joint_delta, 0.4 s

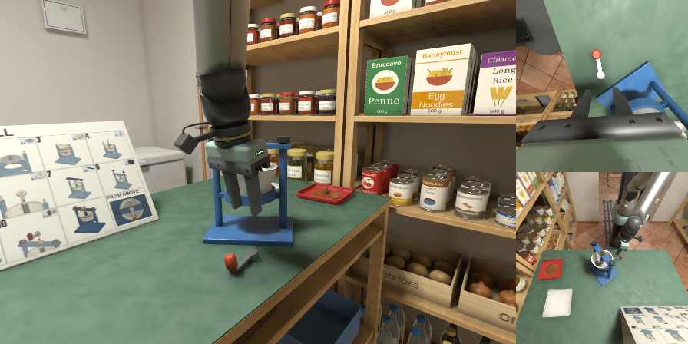R joints -23 35 -43 111 19 41 63, 506 -135 120, -1 -20 -98, 100 -2 0, 40. Torso joints 579. Base. Camera 166 212 292, 65 -73 -22, -75 -66 -2

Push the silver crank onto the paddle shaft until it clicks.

R515538537524513423468500 B500500500
